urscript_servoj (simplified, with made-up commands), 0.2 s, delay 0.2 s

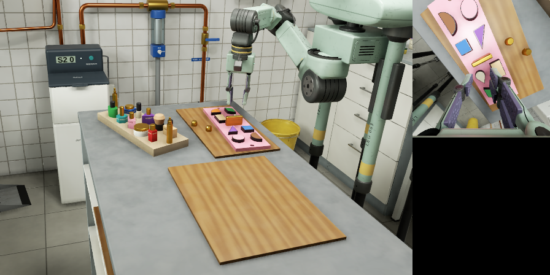R joints 95 112 -60 136 -54 94 -11, 488 -82 102, 0 -1 -100, 86 -51 0, 35. Torso joints 578. Base. Camera 1038 1103 545, -32 -85 -41, -94 33 5
servoj([1.6522, 1.9506, -1.0422, 2.3742, -0.9369, 1.6358, -0.1914])
rq_move(181)
set_torso([0.578])
set_base([0.000, 0.000, 0.0000])

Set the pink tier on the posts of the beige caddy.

servoj([1.6009, 1.9526, -1.0561, 2.3614, -0.9412, 1.6281, 0.3663])
rq_move(206)
